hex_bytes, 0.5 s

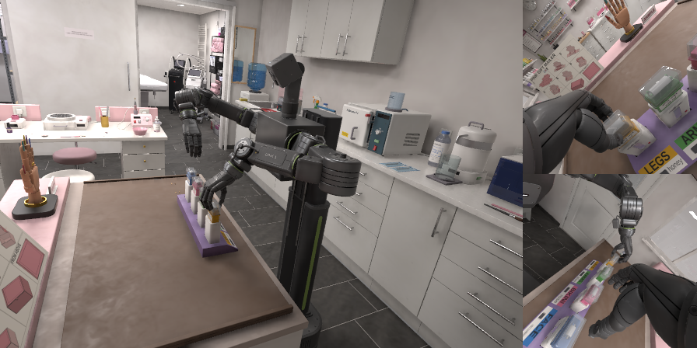R -215 349 1103, 0 100 1, 44 0 -90, 70, tips 12 -2 104, 18 80 105, 4 80 105, -10 80 103, -24 81 89. L -106 445 868, 0 100 0, 93 0 38, 24, tips 13 -20 105, 18 -57 105, 3 -57 105, -11 -56 102, -23 -54 92. Base. Camera 1452, 4 35 93, 99 -10 0

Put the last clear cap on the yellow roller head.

80080080080080080022D8008008008008008008008008008008008008008008008038007D68008008009787FB8C582080177D80F7FB79B8087FE79B8047FE7B8800800800800
